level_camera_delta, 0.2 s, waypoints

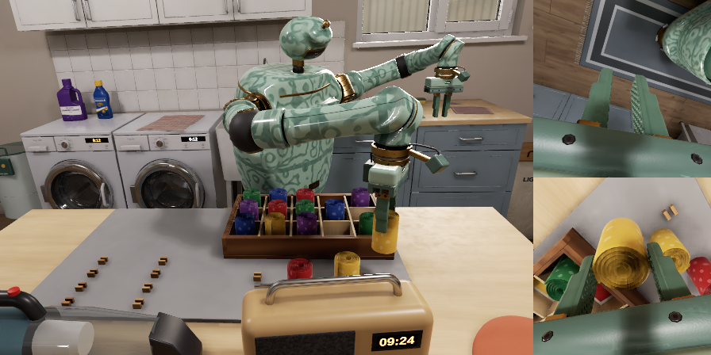R 216 351 636, 0 100 0, -52 0 -86, 49. L 583 291 1258, 0 100 0, -100 0 -3, 20. Base. Camera 504, -2 37 93, 100 4 0

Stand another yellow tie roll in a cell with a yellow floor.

R502483550501501500494 L500500500500500500500 B500500500
